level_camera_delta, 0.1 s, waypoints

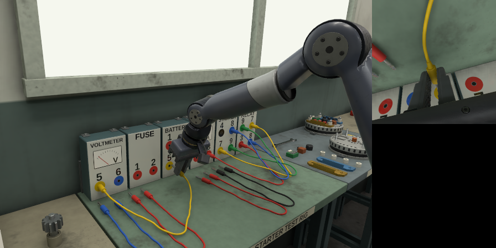R -8 375 785, -27 90 34, -79 0 -62, 13. Base. Camera 423, 1 28 96, 100 -3 0

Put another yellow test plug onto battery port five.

R498499502488500491488 B500501500
